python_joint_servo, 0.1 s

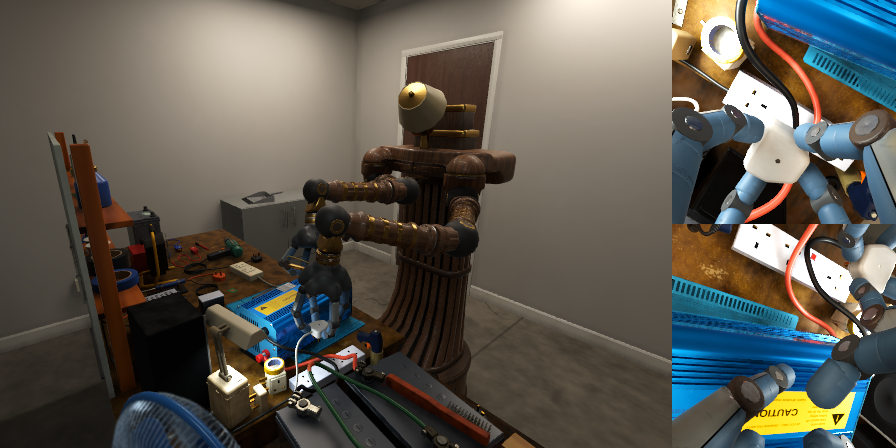R joints -63 96 85 71 -76 -82 11, 811 202 203, 27 27 -92, 92 -36 17, 15, tips 0 -1 179, 34 0 132, 0 34 132, -34 0 132. L joints 35 85 -68 59 77 -100 98, 884 340 163, 7 -9 -99, -23 -97 7, 41, tips 0 25 177, 34 -2 178, -1 -36 178, -29 0 178. Torso joints 155. Camera 1349 966 663, -61 -74 -28, -77 64 0
right.servo_j([-1.108, 1.668, 1.486, 1.237, -1.322, -1.438, 0.200])
right.gripper.move(0.015)
right.move_thumb(0.000, -0.001, 0.179)
right.move_index(0.034, 0.000, 0.132)
right.move_middle(0.000, 0.034, 0.132)
right.move_ring(-0.034, 0.000, 0.132)
left.servo_j([0.612, 1.482, -1.188, 1.028, 1.345, -1.742, 1.714])
left.gripper.move(0.041)
left.move_thumb(0.000, 0.025, 0.177)
left.move_index(0.034, -0.002, 0.178)
left.move_middle(-0.001, -0.036, 0.178)
left.move_ring(-0.029, 0.000, 0.178)
torso.move(0.155)

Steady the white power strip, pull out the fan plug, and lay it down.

right.servo_j([-1.046, 1.675, 1.487, 1.233, -1.352, -1.473, 0.109])
right.move_thumb(0.000, 0.000, 0.179)
right.move_middle(0.000, 0.034, 0.133)
right.move_ring(-0.035, 0.000, 0.132)
left.servo_j([0.709, 1.450, -1.194, 1.249, 1.388, -1.788, 1.838])
left.gripper.move(0.026)
left.move_thumb(0.000, -0.011, 0.150)
left.move_index(-0.022, 0.000, 0.135)
left.move_middle(0.000, 0.020, 0.136)
left.move_ring(0.024, 0.000, 0.134)
torso.move(0.156)
